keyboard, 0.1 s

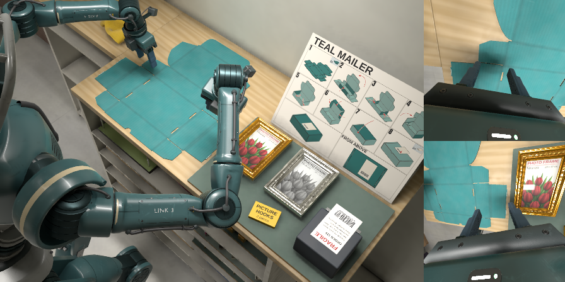R 11 972 794, -9 95 29, 84 23 -50, 60. L -229 1067 1100, 12 99 3, 68 -6 -73, 60. Base. Camera 1124, -1 81 58, 100 1 0

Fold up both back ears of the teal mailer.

R> a1 f16 w17 k2 e1 l1
